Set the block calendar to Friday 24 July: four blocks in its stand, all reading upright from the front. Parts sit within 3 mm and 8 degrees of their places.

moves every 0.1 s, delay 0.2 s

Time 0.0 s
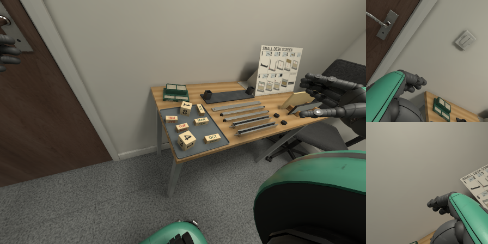C546 R582531314416523549537461584096t515488623i521606624m504606625r487607622l472604602e589581208 L437524297580526553557494418096t515512623i521394624m504394625r487393622l472396602e400580202 E470532

hold
R500497499e499502504 L500496499
R501490498e497503510 L501488498e499487496
R501481498501500500500e497498513 L501479498501500501500e500476492
R501474498e499491513 L502472498e501469491
R501471499e503486512 L501470498e501467493
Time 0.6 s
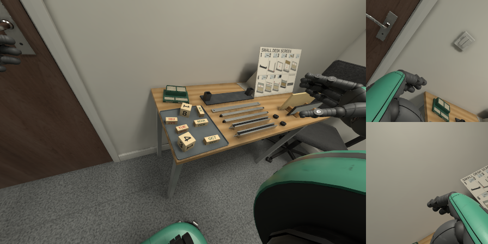C545 R581531316416523549537460584096t515488623i521606624m504606625r487607622l472604602e588586213 L436524298580526554557495418096t515512623i521394624m504394625r487393622l472396602e399579202 E470532

R501473500500500500500e503484509 L500473500e502469493
R500477501e501483506 L499478501e503472492
R499480501e499483504 L499481501e504475492
R499480501e500483504 L499481501e504476493
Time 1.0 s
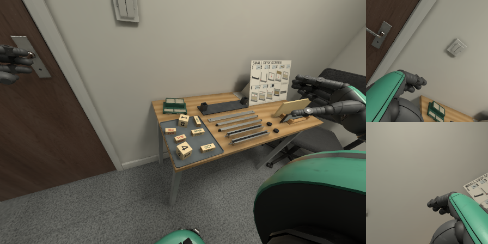C542 R577533322415523548537460584096t515488623i521606624m504606625r487607622l472604602e586594224 L432526303580527554557495418096t515512623i521394624m504394625r487393622l472396602e397580205 E470532

R500480501499500500500e499484505 L499481501e504476494
R500484501e496484504 L499486502e505477491
R499492501e493490503 L499493502499500499500e505484491
R499499501e494497502 L499499501
